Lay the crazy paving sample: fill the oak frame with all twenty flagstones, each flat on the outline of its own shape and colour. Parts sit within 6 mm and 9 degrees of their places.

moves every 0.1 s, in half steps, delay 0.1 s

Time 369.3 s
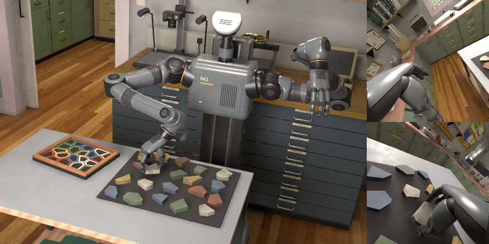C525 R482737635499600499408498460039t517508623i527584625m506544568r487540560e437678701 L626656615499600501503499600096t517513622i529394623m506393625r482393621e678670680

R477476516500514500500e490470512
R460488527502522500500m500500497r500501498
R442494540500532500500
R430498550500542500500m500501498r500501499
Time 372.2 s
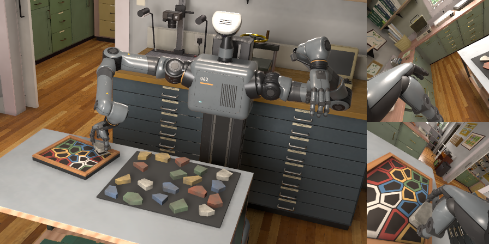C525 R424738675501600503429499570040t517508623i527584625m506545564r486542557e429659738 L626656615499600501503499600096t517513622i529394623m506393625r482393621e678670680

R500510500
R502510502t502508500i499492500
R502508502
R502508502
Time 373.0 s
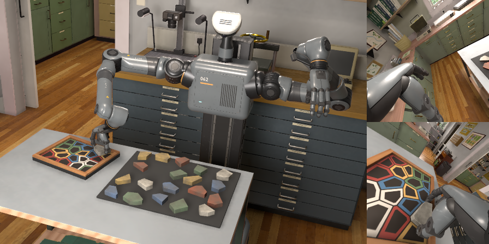C525 R425742676501600503429499570040t518508624i527584625m506545564r486542557e429661737 L626656615499600501503499600096t517513622i529394623m506393625r482393621e678670680

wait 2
Rt500504500i500496500
Rt499500500i500500501
Rt500499500i500501500
R500498502t500498500i500501500
R500492500t500498500i500502499
R500484500t500497500i500503500
R500476500t500495500i501506500m500499504r500499504
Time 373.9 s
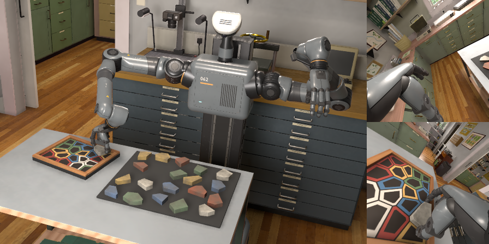C525 R425741676501600503429499570043t518505624i527586625m506545564r486542557e429660737 L626656615499600501503499600096t517513622i529394623m506393625r482393621e678670680

R502470498t499496500m500500506r500499505
R505468495500496500500m500500506r500499505
R510470492500492500500m500500506r500499505
R524480480500486500500m500499505r500499505
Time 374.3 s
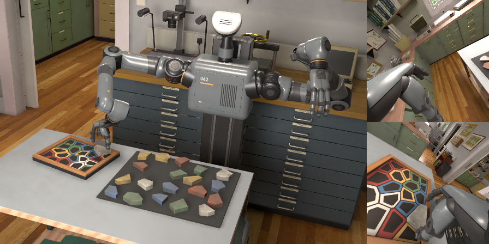C525 R425734676501600503428499569050t517501624i528591625m506544570r487541562e430658739 L626656615499600501503499600096t517513622i529394623m506393625r482393621e678670680

R543490463500476500500
R561498448500466500500m500500502
R573502438500458500500
R582502432500454502500
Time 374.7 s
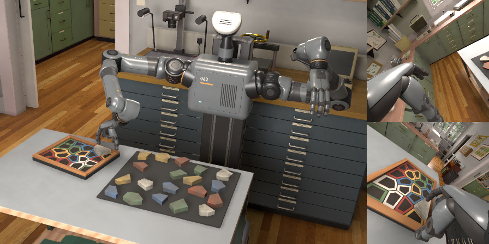C525 R434732669500600503417499556050t517501624i528592625m506544574r487540566e429660734 L626656615499600501503499600096t517513622i529394623m506393625r482393621e678670680

R584500430498452500500
R584500430498452500500e509522432
R584502430498452500500e514508427
R584500430498452500500e518504428
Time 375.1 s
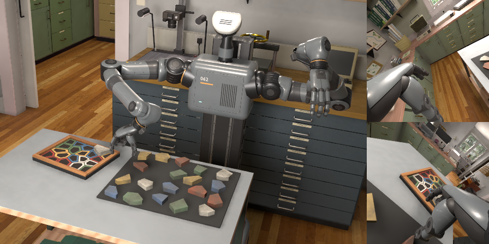C525 R454732651498600502402498519050t517501624i528592625m506544574r487540566e430667719 L626656615499600501503499600096t517513622i529394623m506393625r482393621e678670680

R584500430500452500500
R584500430500452500500
R582500430498452498500
R582500430498452498500
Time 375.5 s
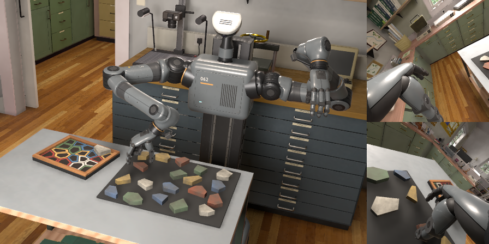C525 R472732636497600501402498482050t517501624i528592625m506544574r487540566e435669703 L626656615499600501503499600096t517513622i529394623m506393625r482393621e678670680

R582500432498452500500
R582500434498452500500
R577500435498454498500
R568502441498460498500
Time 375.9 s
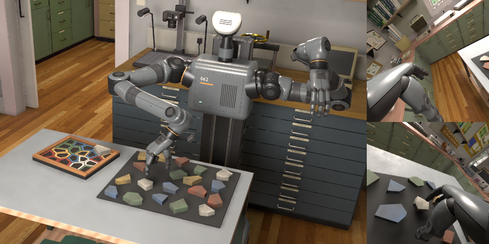C525 R490732621497600500415498448050t517501624i528592625m506544574r487540566e442671690 L626656615499600501503499600096t517513622i529394623m506393625r482393621e678670680

R556506453498468498500
R536512468498478498500
R522518480498486498500
R512518492
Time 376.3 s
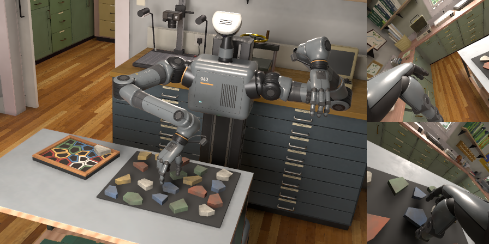C525 R500734612498600499427498432050t517501624i528592625m506544574r487540566e448672683 L626656615499600501503499600096t517513622i529394623m506393625r482393621e678670680

R503516496498498500500
R498512500
hold
R500502500
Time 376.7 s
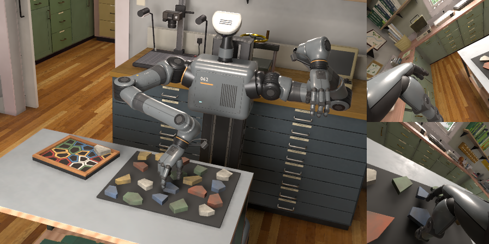C525 R502737610498600499429498429050t517501624i528592625m506544574r487540566e449674682 L626656615499600501503499600096t517513622i529394623m506393625r482393621e678670680

R500500500
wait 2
R498506502t500503500i500498500
R498514502t500508500i500493500
R498522502t500512500i499489500
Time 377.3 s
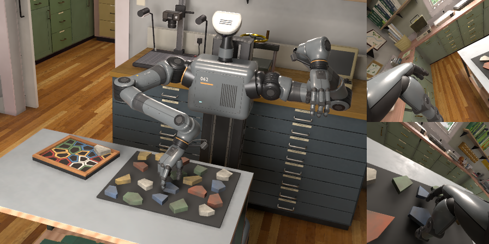C525 R502738610499600498429498429048t517502624i528590625m506544574r487540566e449674682 L626656615499600501503499600096t517513622i529394623m506393625r482393621e678670680

R498524500t500511500i499489500
R498518500t500503500i500498500
R500510500i500499500
R500506500t500501500i500498500
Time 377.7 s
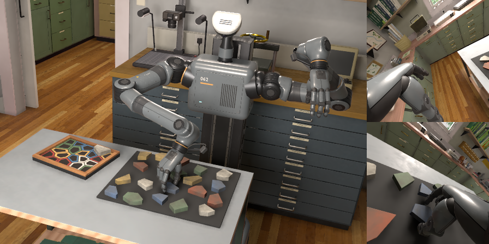C525 R501742610498600499429498429033t517513624i527580625m506544574r487540566e449676682 L626656615499600501503499600096t517513622i529394623m506393625r482393621e678670680

hold
Rt500501500
Rt500506500i500493499m500500498r500500499
Rt500504500i500497500m500500501r500500501
Rt500504500i500495500m500500501
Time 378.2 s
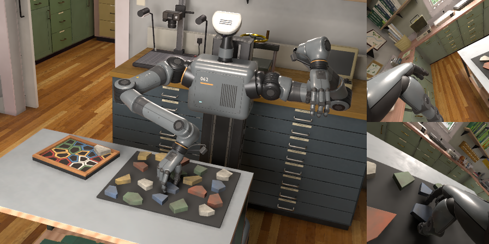C525 R501743610499600498429498429030t517514624i526577625m506544574r487540566e449676682 L626656615499600501503499600096t517513622i529394623m506393625r482393621e678670680

Rt500504500i500496500r500500501
Ri500495500
Rt500504500i500500499
Rt500503499i500497499m500500499r500500499
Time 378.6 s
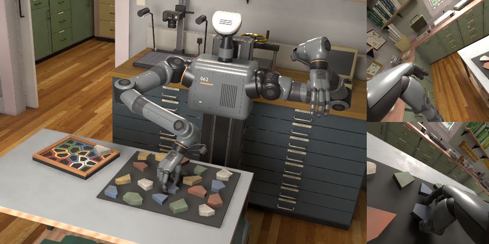C525 R501743610499600498429498430023t517518624i526572625m506544575r487540567e449676682 L626656615499600501503499600096t517513622i529394623m506393625r482393621e678670680

Rt500506499i499493499m500500497r500500497
Ri499492499
R500498500t500506499i499492499m500500497r500500497
R502492500t501507499m500500497r500500497
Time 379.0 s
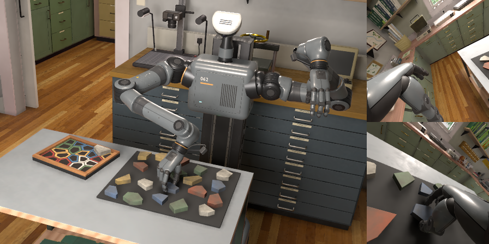C525 R501743610499600498429498430022t516519623i526571625m506544572r487540564e449676682 L626656615499600501503499600096t517513622i529394623m506393625r482393621e678670680

R500484500m500500497r500500497
R500472500t502508499m500500497r500500497
R500466502i499492498m500500497r500500497
R495464503m500500497
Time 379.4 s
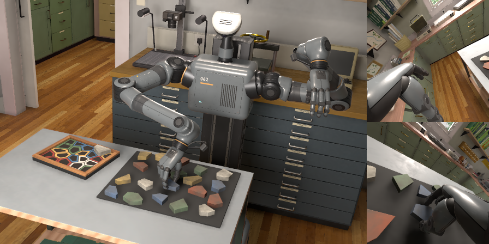C525 R501739610499600498429498429022t516519623i526571625m506544569r487540561e449675682 L626656615499600501503499600096t517513622i529394623m506393625r482393621e678670680

R487468506500502500500m500500497r500501497
R469478513500504500500
R449488523500508500500m500500497
R424494537500512498500m500501498r500501499e457492557
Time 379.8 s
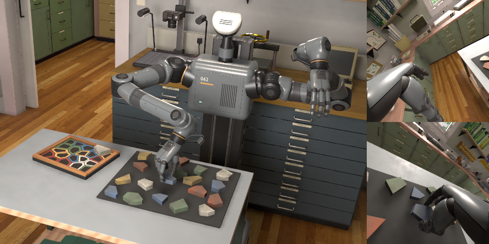C525 R497733613498600498428498431022t517519623i526571625m506544565r487541557e446671685 L626656615499600501503499600096t517513622i529394623m506393625r482393621e678670680

R404498545500514500500
R391500551500516500500
R388498552502518500500
R387498552502520500500
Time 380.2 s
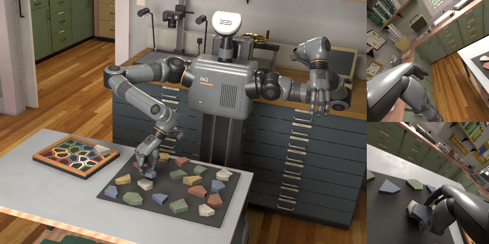C525 R478733621499600498421498438022t517519623i526571625m506545563r487542557e436668700 L626656615499600501503499600096t517513622i529394623m506393625r482393621e678670680

R388498552500518500500
R388500552500518500500
R387500552502518502500
R387498552502518500500
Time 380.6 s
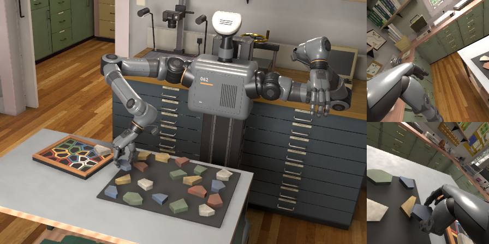C525 R451733634499600499412498452022t517519623i526571625m506545563r487542557e430661720 L626656615499600501503499600096t517513622i529394623m506393625r482393621e678670680

R387498552500518500500
R388498552500518500500
R387498552502518502500
R391498551500518502500
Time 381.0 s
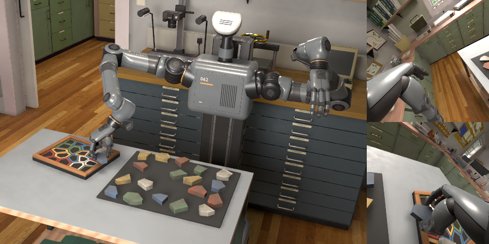C525 R426733646499600499407499464022t517519623i526571625m506545563r487542557e430655736 L626656615499600501503499600096t517513622i529394623m506393625r482393621e678670680

R393498549500518500500
R409500542500514500500
R424502535500512502500
R447504525500508502500
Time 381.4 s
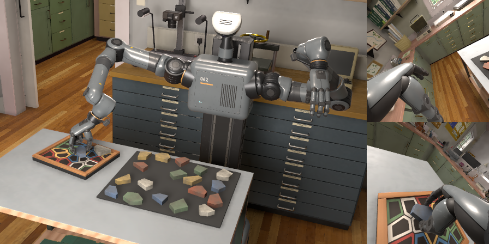C525 R405734656499600499403499475022t517519623i526571625m506545563r487542557e432650745 L626656615499600501503499600096t517513622i529394623m506393625r482393621e678670680

R466506516500506500500
R484508509
R495508503
R500506500
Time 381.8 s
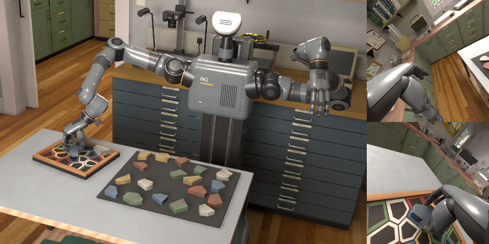C525 R398735659499600499402499479022t517519623i526571625m506545563r487542557e432650746 L626656615499600501503499600096t517513622i529394623m506393625r482393621e678670680

hold
hold
hold
R498502500498500500500
R498504500
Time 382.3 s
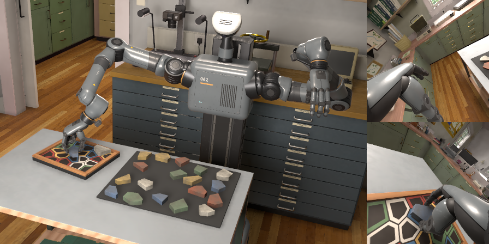C525 R398736659498600499402498479022t517519623i526571625m506545563r487542557e432650746 L626656615499600501503499600096t517513622i529394623m506393625r482393621e678670680

R498506502
R500510500
R500512500
R500512500
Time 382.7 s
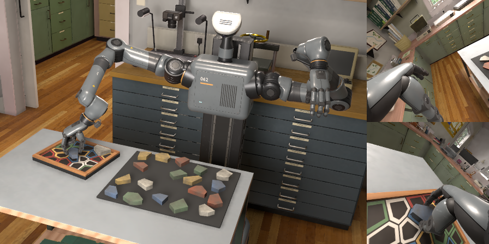C525 R398738659499600499402498479022t517519623i526571625m506545563r487542557e432651745 L626656615499600501503499600096t517513622i529394623m506393625r482393621e678670680

R500510500
R500510500
R500510502
R502510502
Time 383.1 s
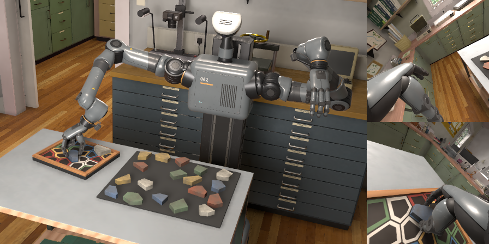C525 R398741659499600499402498479022t517519623i526571625m506545563r487542557e431652745 L626656615499600501503499600096t517513622i529394623m506393625r482393621e678670680

R502508500
hold
R500502500
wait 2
R500500500t502506499i500495499r500501500
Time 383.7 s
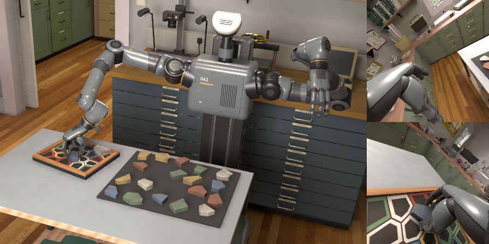C525 R398742659499600499402498479023t517519624i526571625m506545563r486543557e431652744 L626656615499600501503499600096t517513622i529394623m506393625r482393621e678670680

Rt501502500i500498500r500501500
Rt500499500i500501500r500499500
R500498500t500499500i500501500r500499500
R500492500t500498500i500502500
R500484500t500497500i500502500
R500474500t500494500i501506500m500500502r500500502
R500466500t500490500i501511500m500499505r500499505
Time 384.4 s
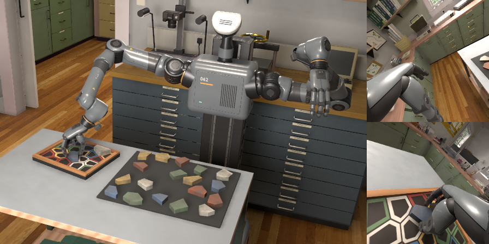C525 R398740659499600499402498479026t517517624i526573625m506545563r487542557e432652745 L626656615499600501503499600096t517513622i529394623m506393625r482393621e678670680

R507466497500498500500t500486500i501515500m500498507r500498506
R516470493500494500500t500485500i501516500m500499507r500499506
R535480484500488500500t500490500m500500506r500500505
R558490472500482500500
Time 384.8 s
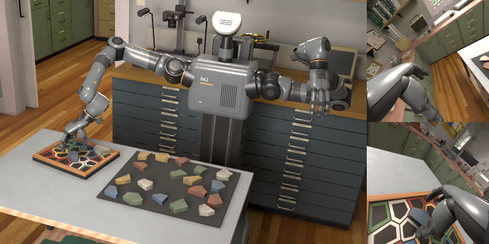C525 R400733658498600498403498476051t517500624i528592625m506543571r487540564e433649747 L626656615499600501503499600096t517513622i529394623m506393625r482393621e678670680

R585498461500474500500m500500502r500500502
R603500452500468500500m500500501
R612500448500466500500m500500501
R618502447500464498500e491514460
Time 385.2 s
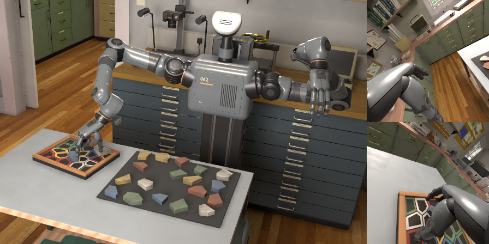C525 R416732650498600498409498459055t517497624i528594625m506544574r487540566e432650744 L626656615499600501503499600096t517513622i529394623m506393625r482393621e678670680

R618502447500464498500
R618500447500464500500
R615500448500464500500
R616500446500464500500
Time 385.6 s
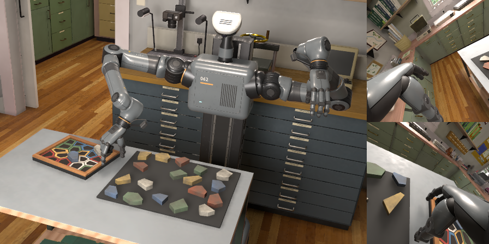C525 R442732638499600498423498436055t517497624i528595625m506544575r487540566e430655734 L626656615499600501503499600096t517513622i529394623m506393625r482393621e678670680

R618502447500464500500
R618500447500464498500
R618500447500462498500
R618500447500462500500
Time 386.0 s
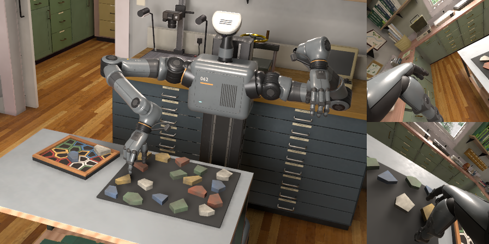C525 R471732625500600499446499416055t517497624i528595625m506544575r487540566e430662719 L626656615499600501503499600096t517513622i529394623m506393625r482393621e678670680

R618500447500464500500e528524414
R618500447498464500500
R618500447498462500500
R618500447500462498500
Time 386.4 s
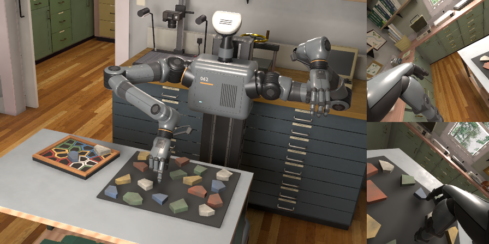C525 R496732613499600498472498404055t517497624i528595625m506544575r487540566e436668700 L626656615499600501503499600096t517513622i529394623m506393625r482393621e678670680

R618500447500464498500
R618500447498464500500
R613500448498464500500
R607500451498466498500
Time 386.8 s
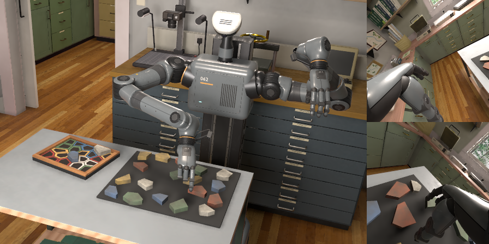C525 R522732601500600499499499400055t517497624i528595625m506544575r487540566e448673682 L626656615499600501503499600096t517513622i529394623m506393625r482393621e678670680

R594502456498472498500
R576506465500476500500
R553512475500482500500
R532516484498490498500
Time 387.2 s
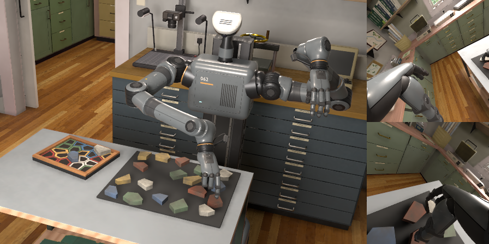C525 R541733593499600499520499402055t517497624i528595625m506544575r487540566e462675671 L626656615499600501503499600096t517513622i529394623m506393625r482393621e678670680

R514518492498496498500
R504516499
R500512500
R498506500
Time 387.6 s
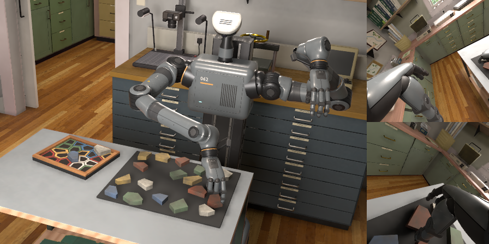C525 R544737591500600499523499403055t517497624i528595625m506544575r487540566e467677669 L626656615499600501503499600096t517513622i529394623m506393625r482393621e678670680

hold
hold
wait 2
R498508500500498500500t500505500i499495500
R496516499
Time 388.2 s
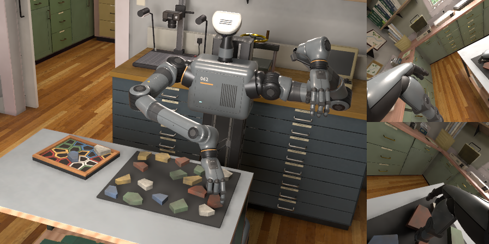C525 R544737591500600499523498403055t517497624i528595625m506544575r487540566e466677669 L626656615499600501503499600096t517513622i529394623m506393625r482393621e678670680

R496522499i499495500
R498522500
R500520502t500506500i499494500m500500498r500500499
R500514502t500501500i500498500m500501500r500500501
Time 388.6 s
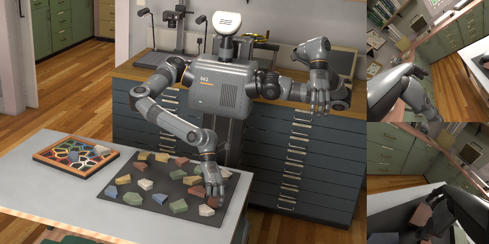C525 R544741591500600499524499403048t517502624i527589625m506544575r487540566e467679669 L626656615499600501503499600096t517513622i529394623m506393625r482393621e678670680

Ri500501500m500500501
Rm500500501r500500501
hold
hold
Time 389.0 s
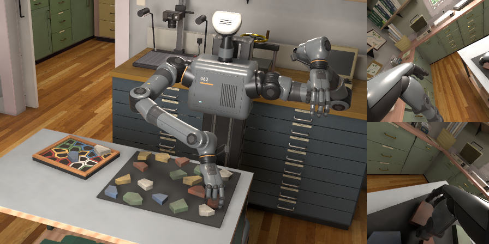C525 R544743591501600499524498403046t517504624i527588625m506544575r487540567e467680669 L626656615499600501503499600096t517513622i529394623m506393625r482393621e678670680

Rt500501500i500497500
Rt500504500i499495500
hold
Ri499495500
Rt500503500i499495500
Ri500499500
Rt500501500i500498500r500500499
Rt501505500i500494499m500500497r500500497
Rt500506500i499492499
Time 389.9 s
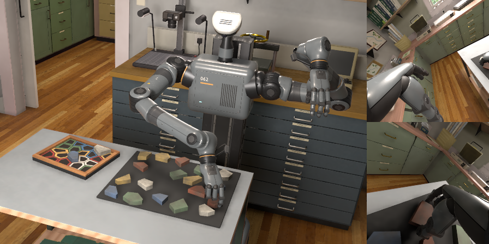C525 R544743591500600499524498403040t517507624i527583625m506544575r487540567e467680669 L626656615499600501503499600096t517513622i529394623m506393625r482393621e678670680

R500492500t500508500i499492499m500500497r500500497
R500484500m500500497r500500497
R500472500t501508500m500500497r500500497
R500464500m500500497r500500497
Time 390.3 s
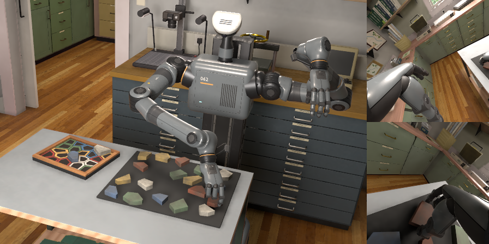C525 R544742591500600499524499403039t516507624i527581625m506544571r487540563e466679669 L626656615499600501503499600096t517513622i529394623m506393625r482393621e678670680

R496462501m500500497r500500497
R489468504500504500500
R472478511500512500500m500500497r500501497e480494510
R452486517500520500500
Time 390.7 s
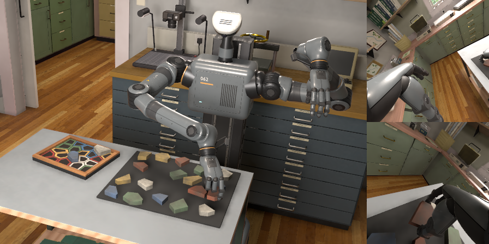C525 R542735591500600499523498403038t516508624i527581625m506544567r487540559e465676669 L626656615499600501503499600096t517513622i529394623m506393625r482393621e678670680

R428494527500530500500t502508500m500500497
R410498536500538500500m500501498r500501499
R401500540502542500500
R397500540502544502500
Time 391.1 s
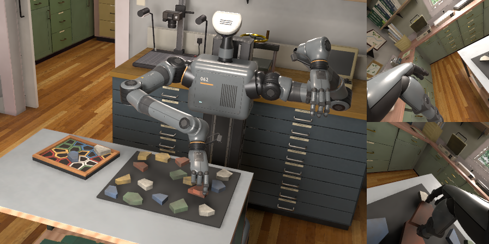C525 R528733597500600498502498400039t517508624i527581625m506544564r487542557e455674676 L626656615499600501503499600096t517513622i529394623m506393625r482393621e678670680

R395500539502544502500
R393500541502544500500
R393498541502546500500
R395500541502546500500
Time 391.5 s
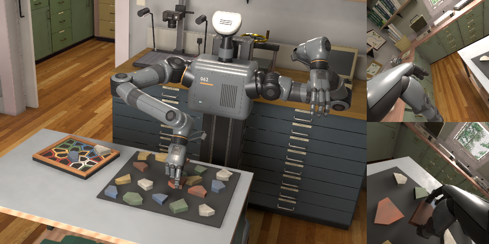C525 R505733606500600498469498405039t517508624i527581625m506545564r487542557e444671687 L626656615499600501503499600096t517513622i529394623m506393625r482393621e678670680

R393500539500546500500
R395498539502544502500
R395498539502544502500
R395498539500544500500
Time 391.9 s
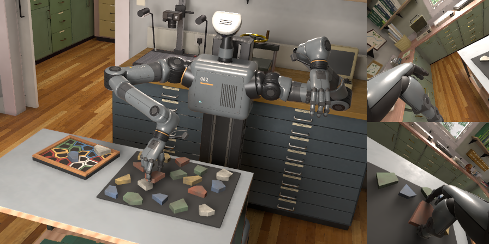C525 R482733615499600499439499421039t517508624i527581625m506545564r487542557e436668699 L626656615499600501503499600096t517513622i529394623m506393625r482393621e678670680

R395500541500544500500
R395500541502546500500
R397500540502544500500
R397498538502544502500
